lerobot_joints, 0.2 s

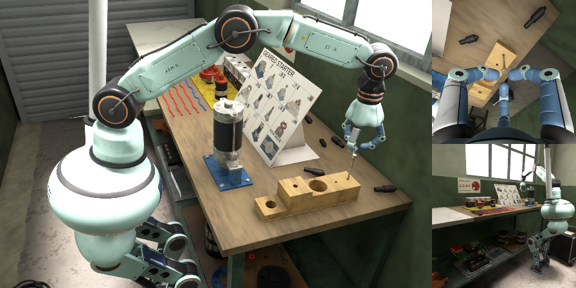R joints 25 42 56 5 73 62, 564 -266 950, 0 0 -100, 4 -100 0, 18, tips 0 -17 133, 15 8 133, -15 8 133. Torso joints 216. Base. Camera -69 -933 1509, 26 79 -55, 95 -31 0
{"j1.pos": 25.3, "j2.pos": 41.6, "j3.pos": 56.2, "j4.pos": 4.6, "j5.pos": 72.8, "j6.pos": 61.6, "grip.pos": 13, "thumb_x.pos": 0.0, "thumb_y.pos": -17.1, "thumb_z.pos": 132.5, "index_x.pos": 14.6, "index_y.pos": 8.1, "index_z.pos": 132.5, "middle_x.pos": -14.9, "middle_y.pos": 8.2, "middle_z.pos": 132.6, "t1.pos": 215.8, "forward.pos": 0.0, "left.pos": 0.0, "turn_left.pos": 0.0}

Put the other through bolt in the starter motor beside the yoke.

{"j1.pos": 25.2, "j2.pos": 42.2, "j3.pos": 57.9, "j4.pos": 4.1, "j5.pos": 70.7, "j6.pos": 63.6, "grip.pos": 13, "thumb_x.pos": 0.0, "thumb_y.pos": -17.3, "thumb_z.pos": 132.5, "index_x.pos": 14.8, "index_y.pos": 8.1, "index_z.pos": 132.4, "middle_x.pos": -15.0, "middle_y.pos": 8.2, "middle_z.pos": 132.5, "t1.pos": 215.8, "forward.pos": 0.0, "left.pos": 0.2, "turn_left.pos": 0.0}
